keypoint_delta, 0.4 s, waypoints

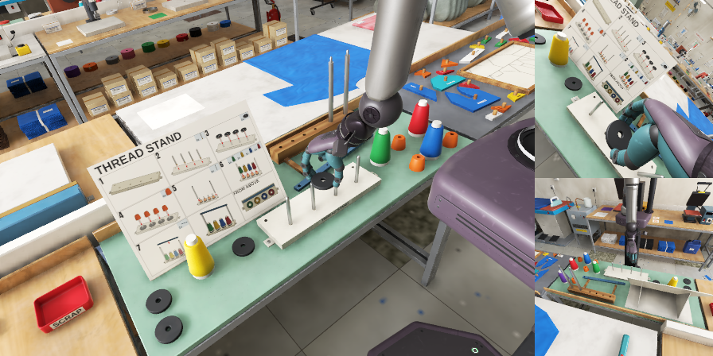R 71 536 621, 0 100 0, -80 0 60, 50, tips 15 13 124, 24 79 126, 7 78 125, -10 43 56, -22 41 51. Base. Camera 690, -7 64 76, 99 11 0

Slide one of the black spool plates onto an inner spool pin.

R541498580487500507513501491t501513498i500493500m500494499r500499500l501499500 B500500500
